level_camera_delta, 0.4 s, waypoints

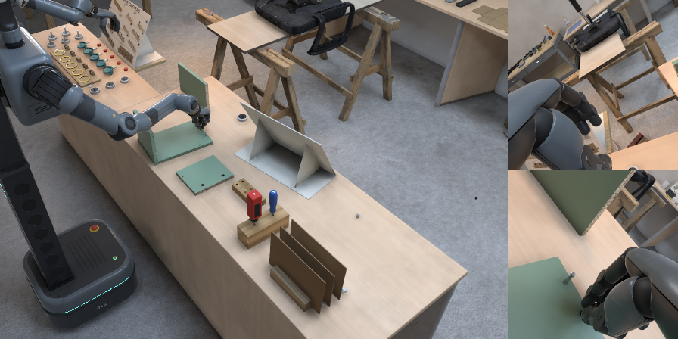R -243 1420 1864, -1 100 0, 48 1 87, 0, tips 17 41 123, 24 54 125, 6 52 124, -14 43 56. L -669 1127 2209, 7 99 9, -60 11 -79, 36, tips 17 -21 124, 26 -73 125, 6 -73 124, -15 -74 121. Base. Camera 1466, 0 67 74, 100 -1 0

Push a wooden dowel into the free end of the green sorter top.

R500497500t500505499i500496499m500499499r500500500 L500500500
